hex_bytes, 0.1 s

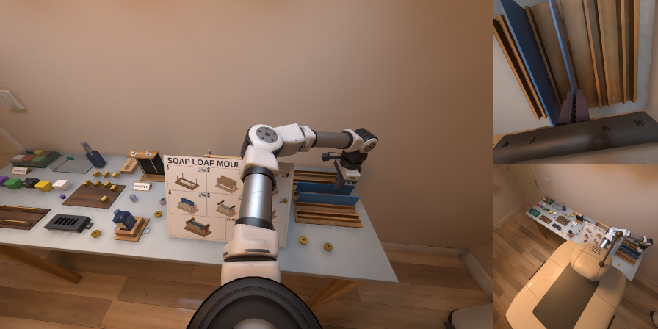R 370 549 460, -1 100 0, 9 0 100, 3. Base. Camera 1485, 0 68 73, 100 0 0

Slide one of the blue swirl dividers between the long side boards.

800800764800800800FFF800800800
